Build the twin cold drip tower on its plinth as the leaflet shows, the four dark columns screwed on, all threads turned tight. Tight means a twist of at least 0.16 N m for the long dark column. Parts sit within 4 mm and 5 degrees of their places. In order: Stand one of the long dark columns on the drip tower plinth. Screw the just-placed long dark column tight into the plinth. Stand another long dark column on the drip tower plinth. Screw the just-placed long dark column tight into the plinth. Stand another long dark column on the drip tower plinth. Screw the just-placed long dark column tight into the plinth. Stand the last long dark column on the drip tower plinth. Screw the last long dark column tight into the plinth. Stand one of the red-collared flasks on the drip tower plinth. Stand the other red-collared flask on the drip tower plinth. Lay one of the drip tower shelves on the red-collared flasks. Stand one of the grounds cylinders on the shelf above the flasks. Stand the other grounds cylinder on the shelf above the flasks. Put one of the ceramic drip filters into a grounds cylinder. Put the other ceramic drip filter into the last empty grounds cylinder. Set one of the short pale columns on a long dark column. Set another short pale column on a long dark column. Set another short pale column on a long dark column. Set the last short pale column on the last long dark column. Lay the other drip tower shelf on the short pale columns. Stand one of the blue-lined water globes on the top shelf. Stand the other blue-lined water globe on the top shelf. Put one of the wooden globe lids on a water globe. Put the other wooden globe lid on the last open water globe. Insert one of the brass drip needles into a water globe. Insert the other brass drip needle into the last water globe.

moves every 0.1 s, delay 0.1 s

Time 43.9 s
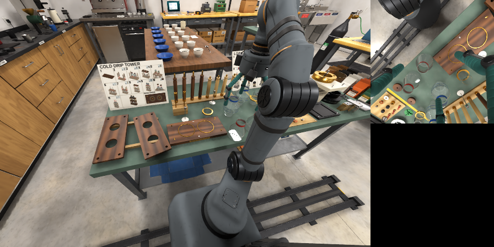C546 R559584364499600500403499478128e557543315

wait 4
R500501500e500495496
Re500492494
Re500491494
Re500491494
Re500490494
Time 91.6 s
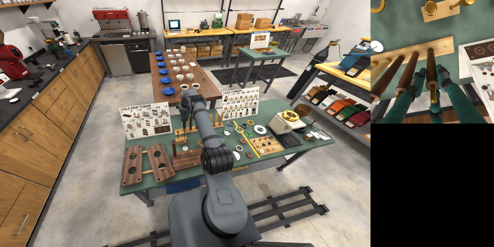C546 R497696449496598520426510434029e514601381

R501481499
R506474492
R513473483
R521473473
R526475465
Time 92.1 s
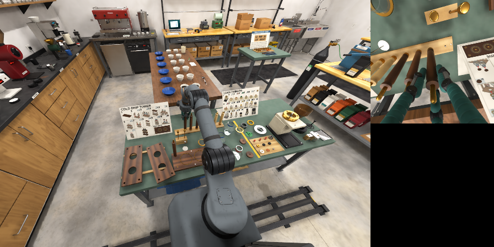C546 R501685444496598522426511434029e519583376

R529476462
R529477461
R530478462
R532481462
R534484463
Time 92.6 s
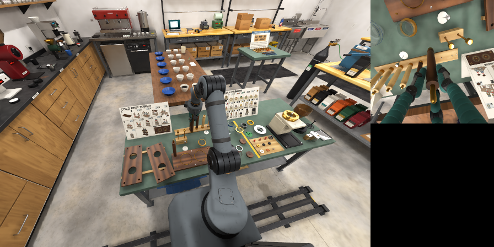C546 R517672424495597522426511434029e531562361

R536487464
R538490465
R539495466
R538505467
R535516470
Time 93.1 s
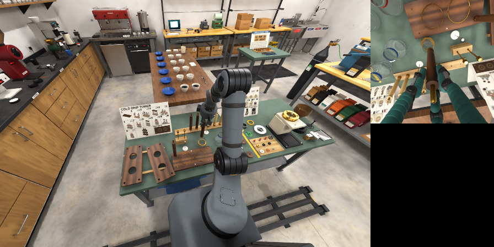C546 R535667407495598522426511434029e542553349

R526529478
R516536487
R508533494
R502523498
R500512499
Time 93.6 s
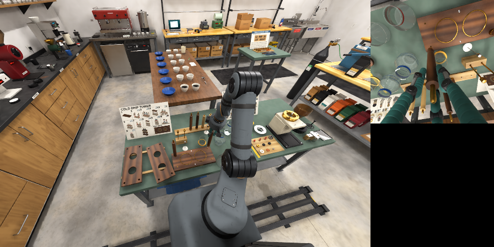C546 R548683396496598521426511434029e552559353

R500502500500500500500
R500499500
hold
R500501500
R498505500499500500500
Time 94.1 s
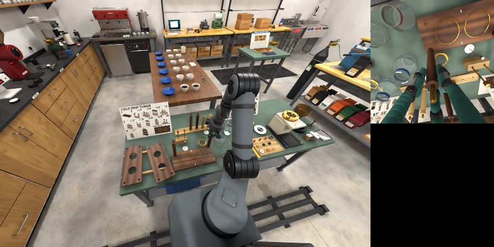C546 R548685396496598520425510434029e552560354

R496509501
R497510501
R499509500
R500507500500500500500
R500507500
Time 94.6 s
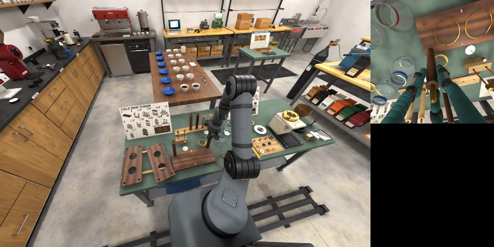C546 R547690396496598519426510434029e551564358

R500507501
R500507500
R500504500
hold
hold
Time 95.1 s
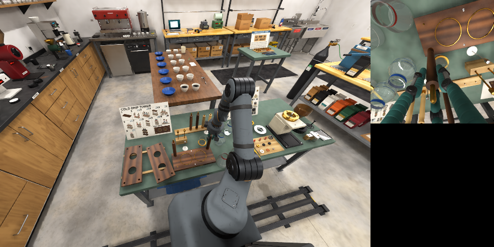C546 R547693397496598519425510434029e552566359

R499502499500500500513
hold
hold
hold
hold
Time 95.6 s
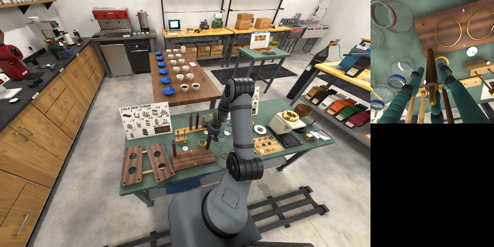C546 R546693396496598519425510434042e552566359

hold
R500500501498500500500
R500499501495500499500
R499500500493500499500
R498501498490500498500
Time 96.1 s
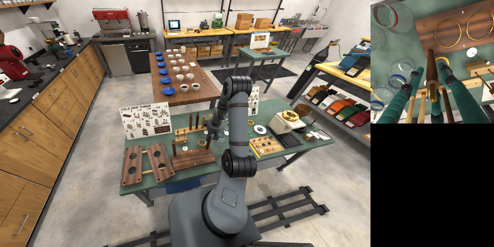C546 R546693397496599513426506433042e550566362

R501500497490500497500
R502499498491500497500
R501499498494500498500
hold
hold
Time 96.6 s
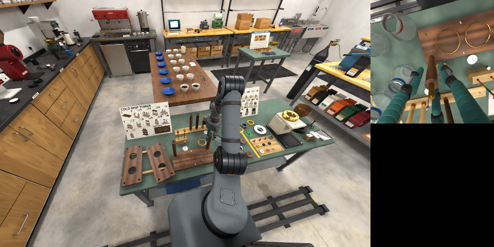C546 R547693396500600500426500433042e546568366

R500500500500495500496
R500500500500488500500
R500501501500472500500
R500500500500457500500
R500500500500451500500
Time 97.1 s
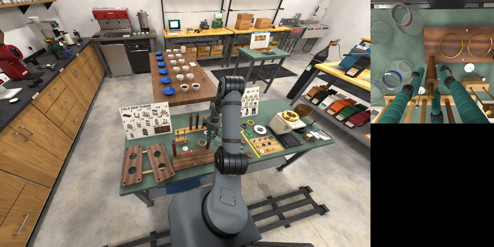C546 R547693396500600500458499409038e547568366

R500500500500450500500
R500500500500450500500
R500500500500450500500
R500500500500449500500
R500500500500450500500
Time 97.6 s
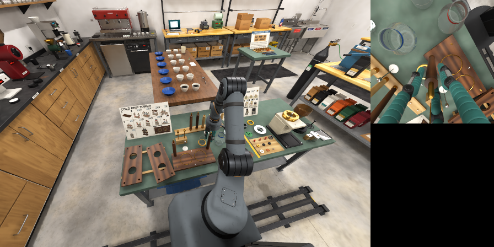C546 R547693396500600499542500409038e548568365

R501500500500450500500
R500500500500453500500
R500500501500471500500
hold
R500500500500499500500
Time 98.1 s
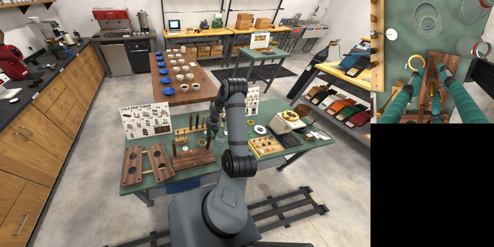C546 R547693396500600499592500461038e549569364

hold
R500500500500501500477
R500500500500505500500
R500500500500512500500
R500500500500529500500
R500500500500545500500
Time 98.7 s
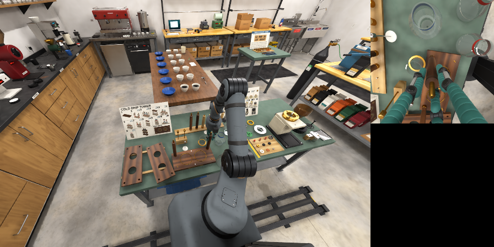C546 R547693396500600499586500448026e548569365

R499500499500552500500
R499500499500553500500
R499500499500553500500
R499500499500553500500
R499500499500553501500
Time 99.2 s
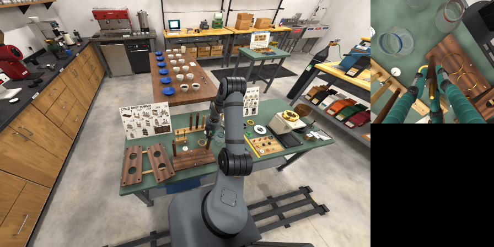C546 R547693396500600500505500400025e547568365

R499500499500553501500
R499500499500553501500
R499500499500553501500
R499500499500553501500
R499500499500553501500
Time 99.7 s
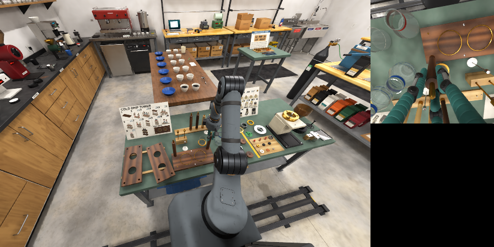C546 R547693396500600500424500435025e546568366

R499500499500553500500
R499500499500553500500
R499500499500552501500
R499500499500553501500
R499500499500553501500
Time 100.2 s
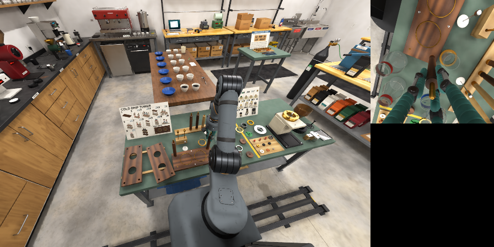C546 R547693396500600500408500539024e543567367

R499500499500552501500
R499500499500552501500
R499500499500553501500
R499500499500553500500
R499500499501553500500
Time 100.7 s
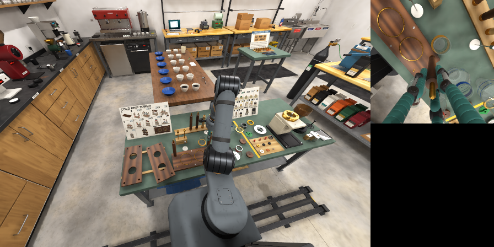C546 R547693396500600500484500599024e541568366

R499500499500553500500
R499500499500553500500
R499500499501553500500
R499500499501553500500
R499500499500553500500
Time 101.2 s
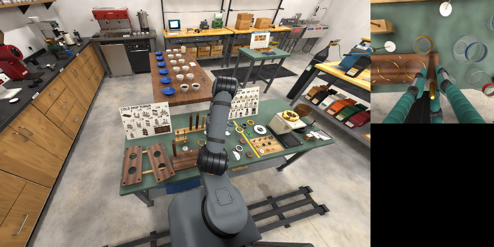C546 R547693396501600500575499566025e539569365

R499500499500549500500
R499500499500530500500
hold
hold
R499500499500500500500
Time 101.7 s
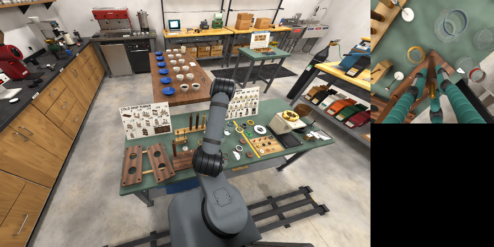C546 R547693396501600500599499514024e538570365

hold
R499500499500499500513
R499500499500494500500
R499500499500487500500
R500500500500471500500
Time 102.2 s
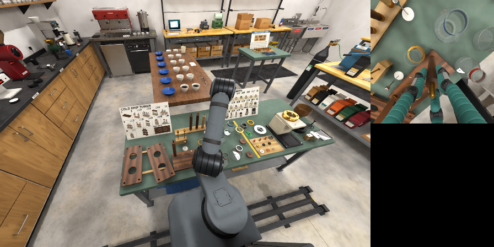C546 R547693396501600500598499520032e538569365

R500500500500456500500
R500500500500450500500
R500500500500448500500
R500500500500448500500
R500500501500449500500
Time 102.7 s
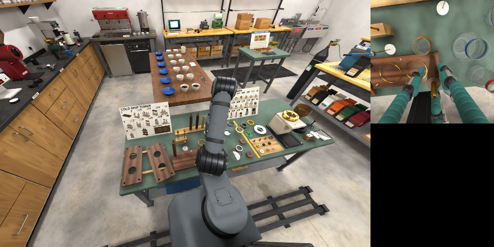C546 R547693396501600501549499587038e540568366

R500500500499449500500
R501500500499448500500
R500500500500448500500
R500500500500448500500
R500500500500449500500
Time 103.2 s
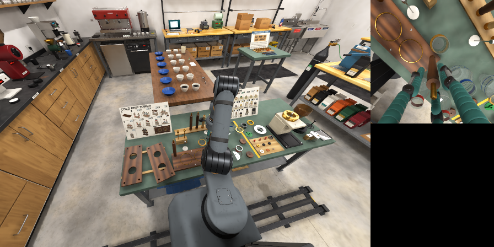C546 R547693396500600501455500589038e542568366

R500500500499449501500
R500500500499449500500
R501500500500449500500
R500500500500448500500
R500500500500448500500
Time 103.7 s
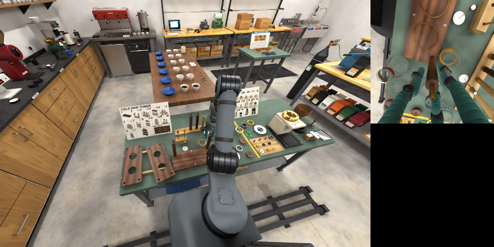C546 R547693396500600500401500512038e544568367

R500500500500449500500
R500500500499449500500
R500500500499449500500
R500500500500448500500
R500500500500448500500
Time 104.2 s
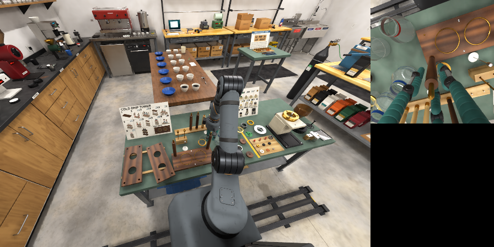C546 R547693396500600500435500424038e546568366

R500500500500448500500
R500500500500449500500
R500500500500449500500
R500500500499448500500
R500500500499448500500
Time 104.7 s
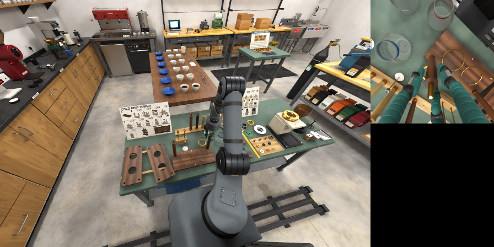C546 R547693396500600500528500404038e547568366

R500500501500448500500
R500500500500452500500
R500500500500470500500
R500500500
hold
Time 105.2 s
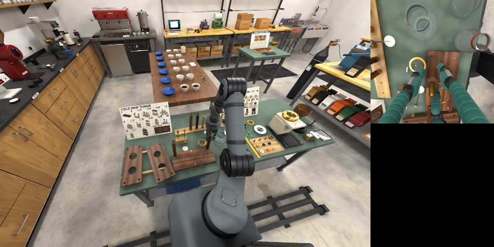C546 R547693396500600499587499450038e548569365

hold
R500500500500505500477
R500500500500513500500
R500500500500529500500
R500500500500544500500
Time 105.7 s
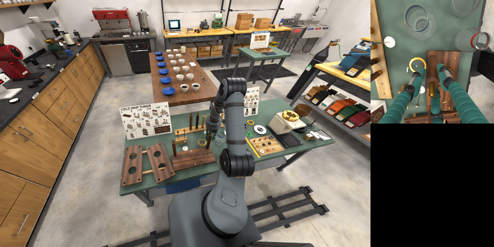C546 R547693396500600499578499438028e548569365

R499500499500550500500
R499500499500551500500
R499500499500552500500
R499500499500552501500
R499500499500552501500
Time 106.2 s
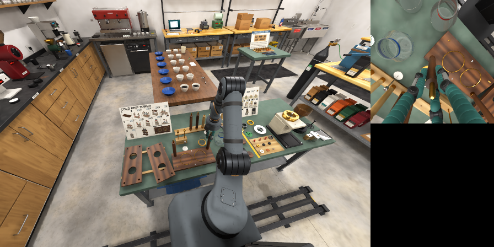C546 R547693396500600499504499400025e547568366

R499500499500552500500
R499500499500551500500
R499500499500551501500
R499500499500552501500
R499500499500552500500
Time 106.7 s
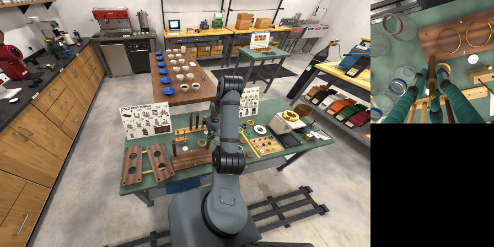C546 R547693396500600500413500450024e545568367

R498500499500551500500
R499500499500552501500
R499500499500551501500
R499500499500551500500
R499500499500552500500
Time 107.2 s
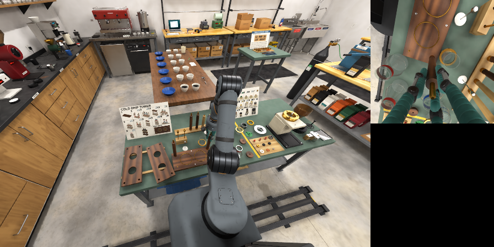C546 R547693396500600500410500545024e543568367

R499500499500552500500
R499500499500552500500
R499500499500551501500
R499500499500551501500
R499500499500552500500
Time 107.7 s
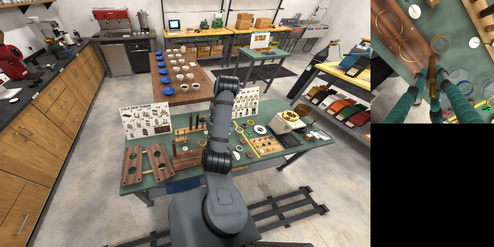C546 R547693396500600500488500599024e541568366

R499500499500552500500
R499500499500551500500
R499500499500551500500
R499500499500552500500e498500499
R499500499500552500500
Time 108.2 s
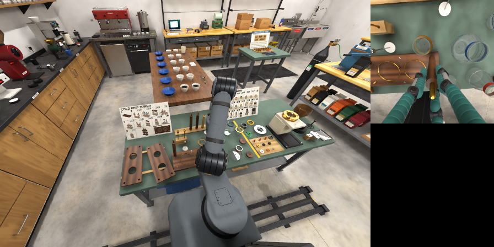C546 R547693396500600500569499572024e539569365

R499500499500548501500
R499500499500530501500
R499500499500510500500
hold
hold
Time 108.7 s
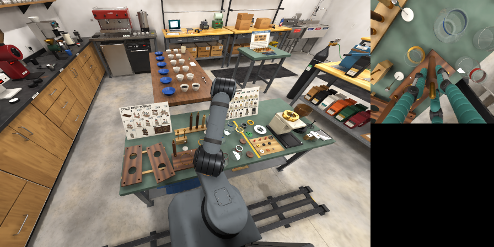C546 R547693396501600500599499513024e538569365

R499500499500495500513
R499500499500487500500
R499500499500471500500
R500500500500455500500
R501500501500449500500
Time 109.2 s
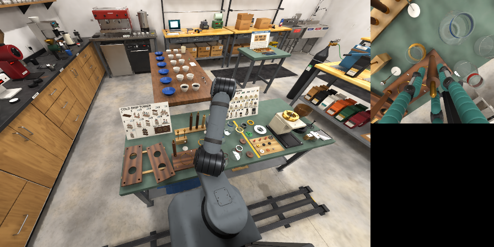C546 R547693396501600500590499544038e539569365

R500500501500448500500
R500500500500448500500
R500500500500449500500
R500500500500449500500
R500500500500448500500
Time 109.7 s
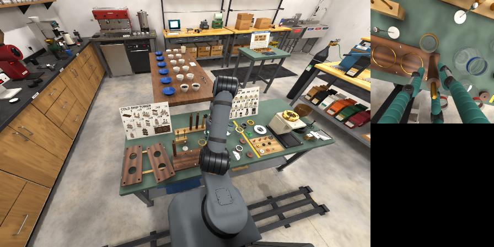C546 R547693396500600501522499597038e540568366

R500500500500448500500
R500500500499449500500
R500500500499449500500
R500500500500448500500
R500500500500449500500
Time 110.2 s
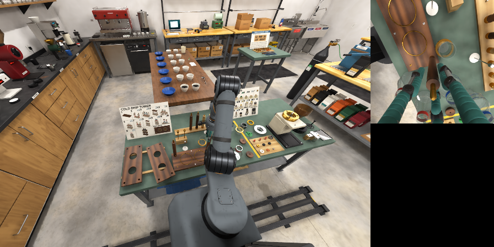C546 R547693396500600500424500565038e543568367

R500500500500449500500
R500500500499448500500
R500500500499448500500
R500500500500449500500
R501500500500449500500
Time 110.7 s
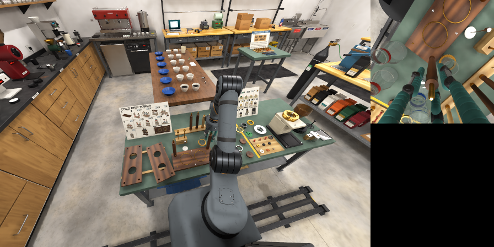C546 R547693396500600500404500472038e545568366

R501500500500448500500
R500500500499448500500
R500500500499448500500
R500500500500449500500
R500500500500449500500
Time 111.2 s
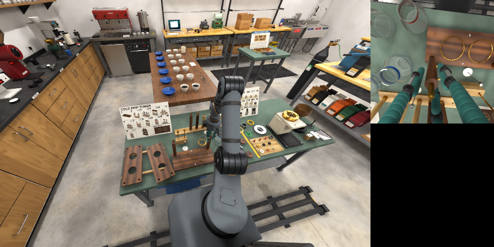C546 R547693396500600499471499404038e547568366

R500500500500449500500
R500500500500448500500
R500500500500448500500
R500500500500448500500
R500500501500452500500
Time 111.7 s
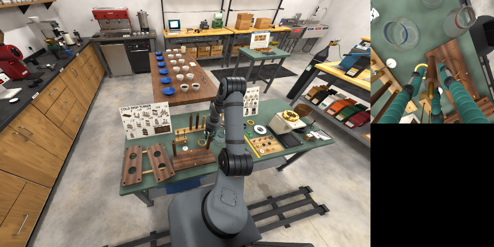C546 R547693396500600500563500423038e548569365

R500500501500470500500
hold
hold
hold
R500500499500505500477
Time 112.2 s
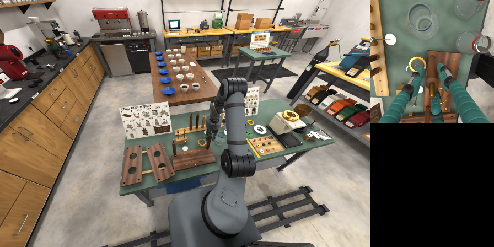C546 R547693396500600500587500450038e548569365

R500500499500512500500
R500500500500528500500
R500500500500544500500
R500500499500551500500
R499500499500552501500
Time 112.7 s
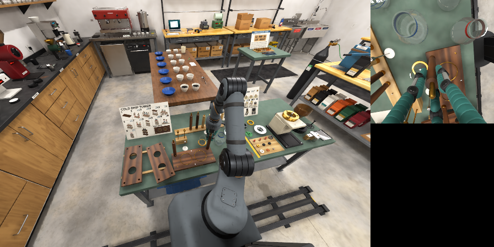C546 R547693396500600500552500414025e547568365

R499500499500552501500
R499500499500552500500
R499500499499552500500
R499500499499552501500
R499500499500552501500
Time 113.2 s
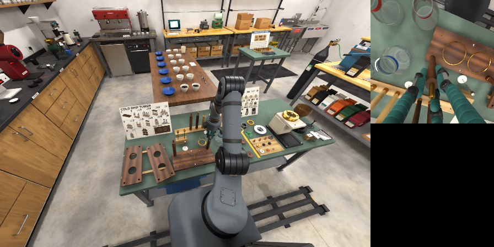C546 R547693396500600500457500410024e546568366

R499500499500552501500
R499500499500551501500
R499500499500552501500
R499500499500552500500
R499500499500552500500
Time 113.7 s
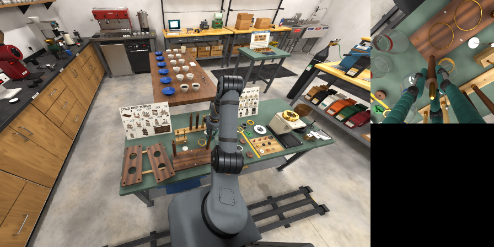C546 R547693396500600500401500487024e544568367

R499500499500552501500
R499500499500552501500
R499500499500551500500
R498500499500551500500
R499500499500552500500
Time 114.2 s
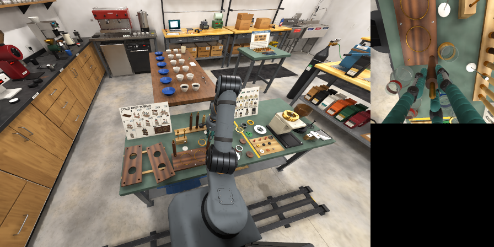C546 R547693396500600500434500575025e542568367

R499500499500552500500
R499500499500552500500
R499500499500551500500
R499500499500552500500
R499500499501552500500
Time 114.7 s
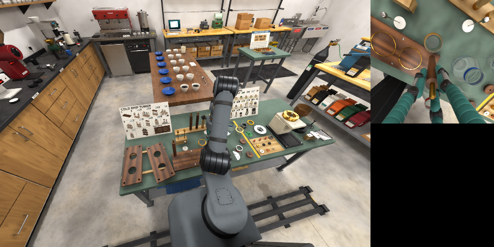C546 R547693396500600500526500596025e540569366

R499500499501552500500
R499500499500552501500
R499500499500551501500
R499500499500548500500e498500500
R499500499500530500500
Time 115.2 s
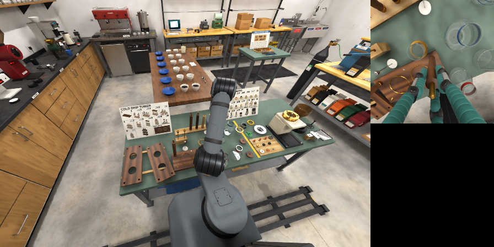C546 R547693396500600501595499532025e538569365

hold
hold
hold
R499500499499495500513
R499500499499488500500
